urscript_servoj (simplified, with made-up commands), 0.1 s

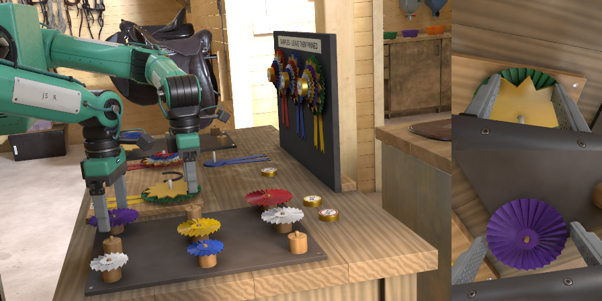R joints 52 96 -78 137 72 -70 61, 320 -423 924, 1 -1 -100, -27 -96 0, 103. L joints 77 -19 -93 65 -102 86 -95, 488 -267 919, 0 0 -100, 0 -100 0, 63. Torso joints 688. Base. Camera 401 -1429 1281, 14 96 -24, 98 -17 -8
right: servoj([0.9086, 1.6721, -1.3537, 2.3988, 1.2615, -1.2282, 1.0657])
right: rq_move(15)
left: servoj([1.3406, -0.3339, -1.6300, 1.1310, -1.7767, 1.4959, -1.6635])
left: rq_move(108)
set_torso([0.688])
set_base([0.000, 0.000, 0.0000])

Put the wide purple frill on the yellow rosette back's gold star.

right: servoj([0.9084, 1.6737, -1.3537, 2.3964, 1.2644, -1.2267, 1.0614])
right: rq_move(50)
left: rq_move(122)
set_base([0.000, 0.000, -0.0004])
